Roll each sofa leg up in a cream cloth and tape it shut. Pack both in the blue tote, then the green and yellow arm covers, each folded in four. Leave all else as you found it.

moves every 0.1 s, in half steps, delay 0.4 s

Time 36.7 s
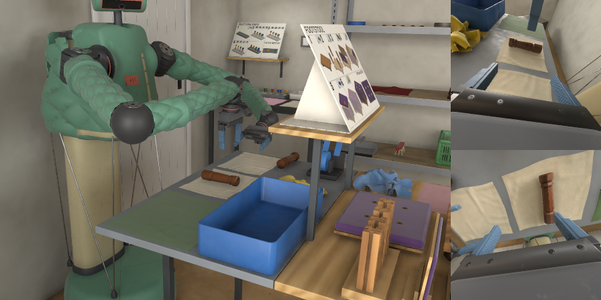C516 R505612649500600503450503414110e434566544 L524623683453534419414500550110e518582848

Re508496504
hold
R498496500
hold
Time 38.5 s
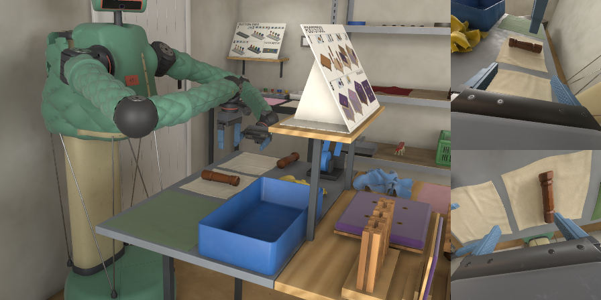C516 R505612650500600500450500414110e436562545 L524623683453534419414500550110e518582848

R504562510500500498470
R502568508
R500568506
R500562506e502534512
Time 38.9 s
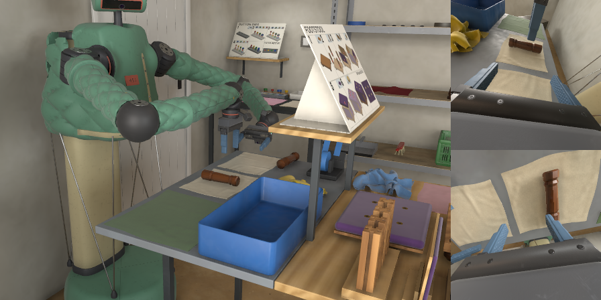C516 R506620652499600500450500413070e437566546 L524623683453534419414500550110e518582848

R500552504e504522510
R498538500e502518508
R498524500e500518506
R498508498
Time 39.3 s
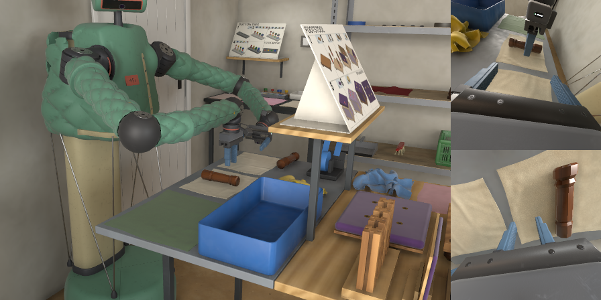C516 R507634654500600500450500413040e437575549 L524623683453534419414500550110e518582848

hold
R496498500
hold
R498498500
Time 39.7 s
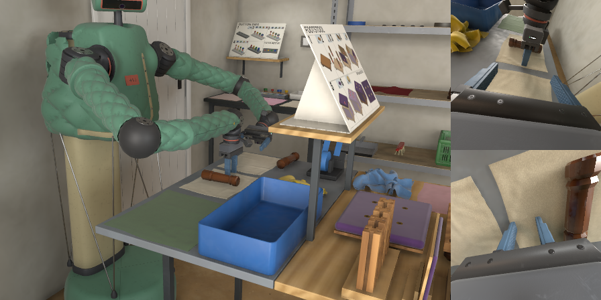C516 R507643654500600500450500413040e437579550 L524623683453534419414500550110e518582848

R498500500
R498502500
hold
hold
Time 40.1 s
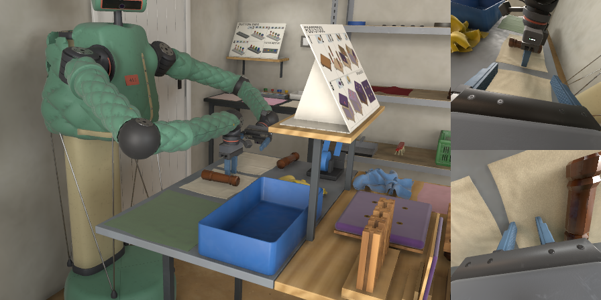C516 R507644654500600500450500413040e437579550 L524623683453534419414500550110e518582848

R496502496500500500494
R496502494500500500490
R494502494500500500490
R494502494500500500491
R494502494
R494502494500500500495
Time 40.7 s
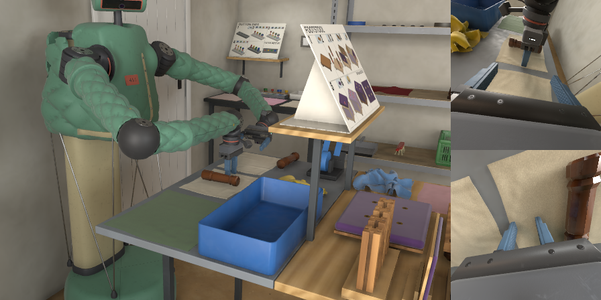C516 R507644654500600500450500413030e437579550 L524623683453534419414500550110e518582848

R494502492
R492502492500500500494
R492502492
R494502494498500500495
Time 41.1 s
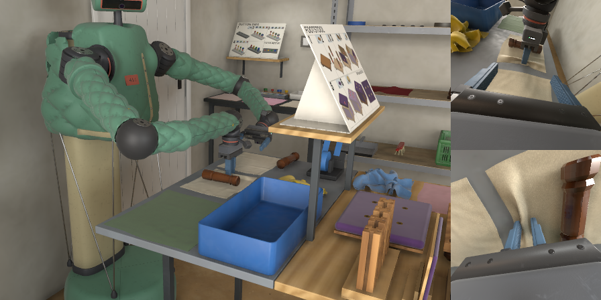C516 R506644653501600500450500413021e436579549 L524623683453534419414500550110e518582848

R494502492498500502495
R492502490
R492502492500500500500
hold
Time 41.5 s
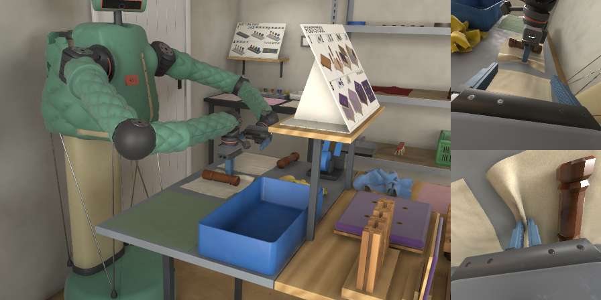C516 R506644652501600500450501413007e434579548 L524623683453534419414500550110e518582848

hold
hold
hold
R496490498506500498500
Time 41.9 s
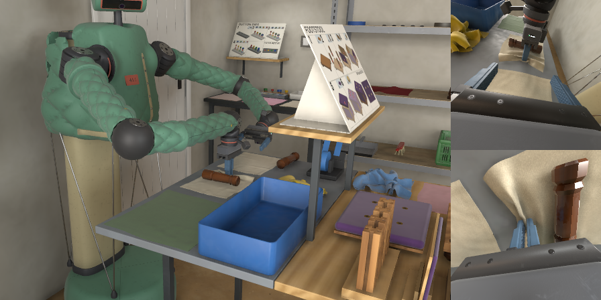C516 R505644650500600500450500413007e433579547 L524623683453534419414500550110e518582848

R496478498510500494500
R496470496514500490500
R494468494516500490500
R492470492516498490500
R492468488518500488500
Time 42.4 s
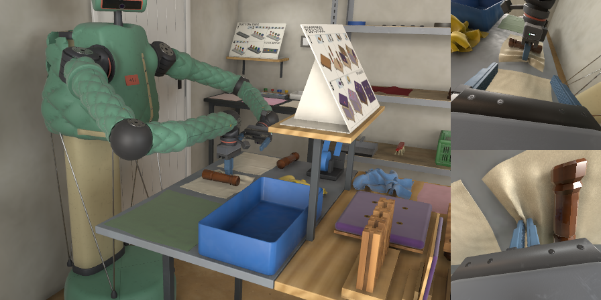C516 R505643650501600503450503413007e432579547 L524623683453534419414500550110e518582848

R490468486520500488500
R488470482522500488500e440498473
R486472480522500488500
R484474476520500488500
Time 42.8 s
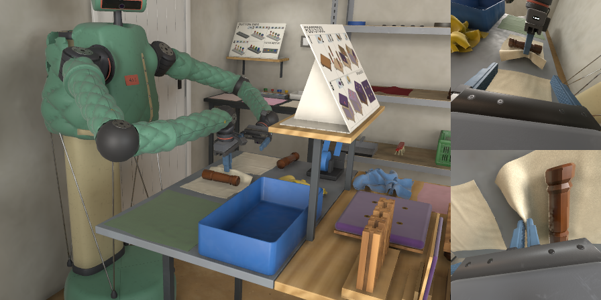C516 R504637649509599514452517414007e424579542 L524623683453534419414500550110e518582848

R482480474520500488490
R482484472522500486500
R480490470522500486500
R480494468522500488500
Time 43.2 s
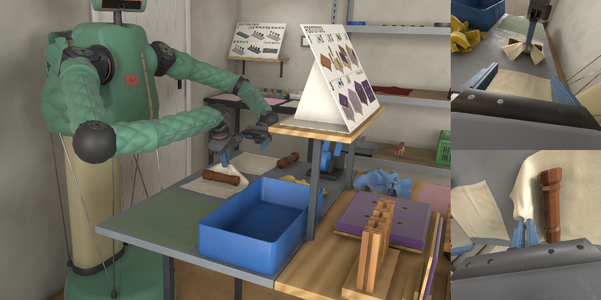C516 R502631645517594530454534418002e410578535 L524623683453534419414500550110e518582848

R480500470520500488500
R482506470520500488500
R484510476518500490500
R486512480516500490500
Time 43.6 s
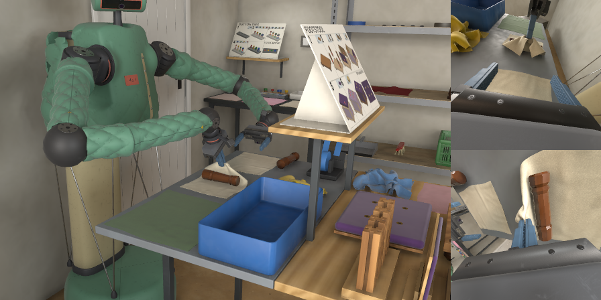C516 R498628639526586544458551425002e392579530 L524623683453534419414500550110e518582848

R488512482516500490500
R488508484514500492500
R492504490
hold
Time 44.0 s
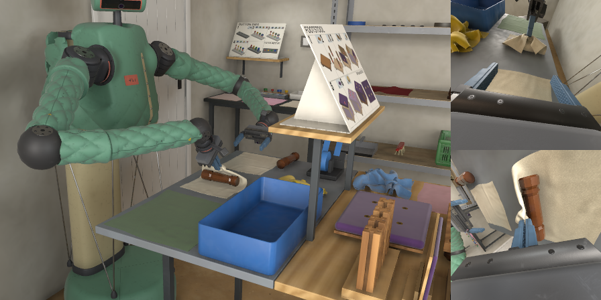C516 R495630633532577556462564433002e377580528 L524623683453534419414500550110e518582848

hold
hold
hold
hold
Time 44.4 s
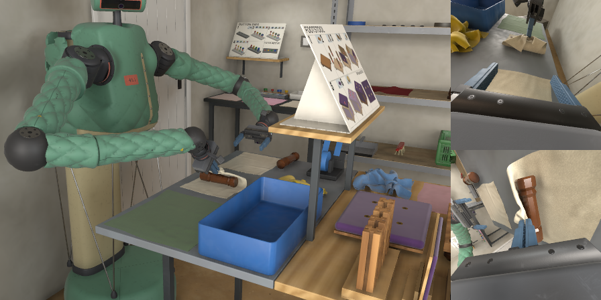C516 R493632630535571561465571438002e369582528 L524623683453534419414500550110e518582848

hold
hold
hold
R498496500 L492504490
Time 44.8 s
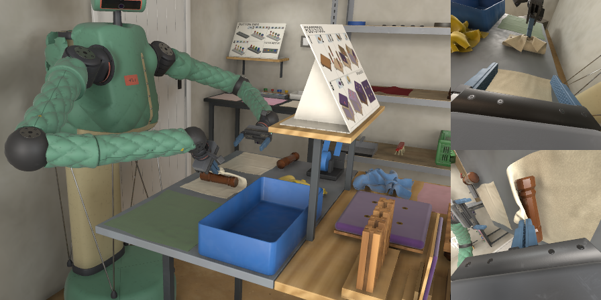C516 R493632630535571561465570438002e369582528 L524623683453534419414500550110e518582848

R498494500 L484512478502500500500
R496494498 L476520464504500498500
R496494498 L471526454504500498500
R498494498 L467528446504500496500
R498492500 L461532437504500496500
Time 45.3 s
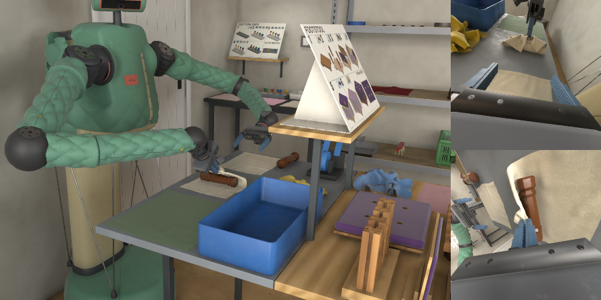C516 R493632630535571561465570438002e369581528 L523624682453534419414500550110e519583848

R496492500 L459532431506498496500
R496492498 L457532429506498496500e537522424
R498492498 L459528431506500496500e537516424
R498492500 L461524433506500496500e535514422
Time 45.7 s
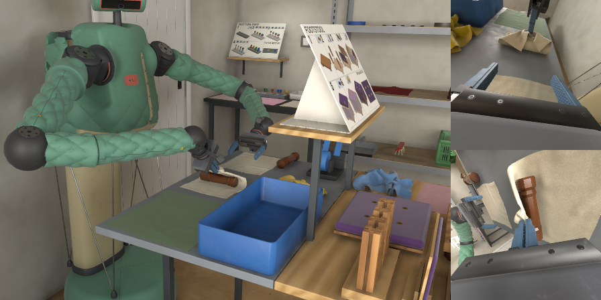C516 R493631630535571561465570438002e368581528 L517631671453537420414500551110e523588840

R496494500 L463516442e531510428
R496494500e506496498 L467512448504500498500e527510434
R498494500 L475508460504500498500
R498494500 L482502472502500498500
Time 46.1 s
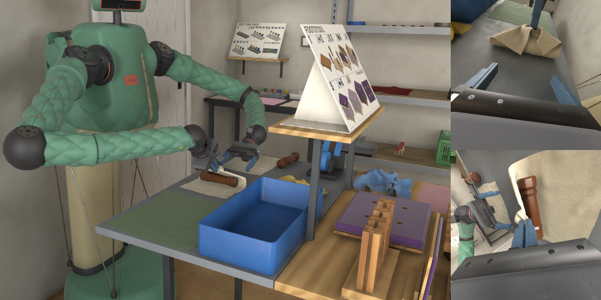C516 R493630629535571561465570438002e368580527 L508638655454542421413500550110e530593825

R498496502 L490500488
hold
hold
hold
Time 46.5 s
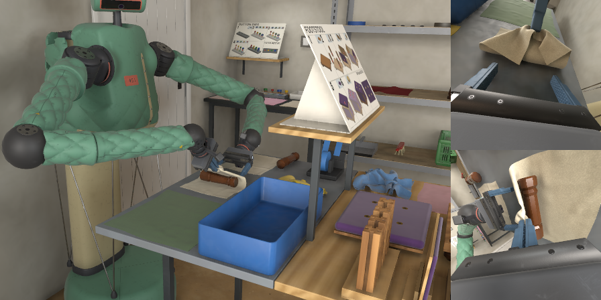C516 R493629629535571561465571438002e368579527 L502641645455545423414500550110e536594812

hold
L498498500
R500498504
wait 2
R500496502
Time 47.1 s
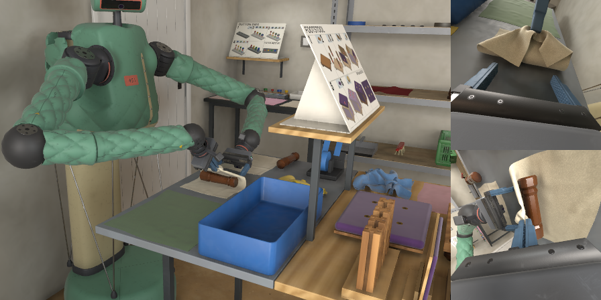C516 R492629629535571561465570438002e368579527 L501641643455545423414500550110e537594810

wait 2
R498494502 L496498496
R498492500 L492498488
R498490498 L490498484
R498490498 L488498484
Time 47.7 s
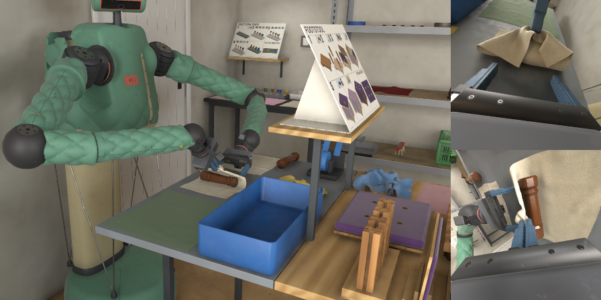C516 R493629629535571561465570438002e368579527 L501641643455545423414500550110e537594810

L488498484
R498496502 L490496486
L492492490
L494488494
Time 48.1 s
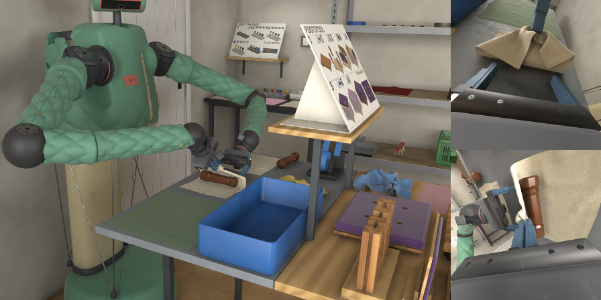C516 R493628629535571561465570438002e368579527 L500641641455545423414500550110e537595807

L496482496
L496480498
L498480498
L498482500
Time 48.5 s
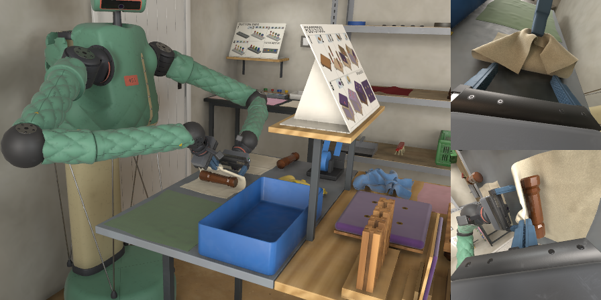C516 R492627628535571561465570438002e367578527 L498641638455545423414500550110e538595804

hold
hold
hold
L496486500498500502500
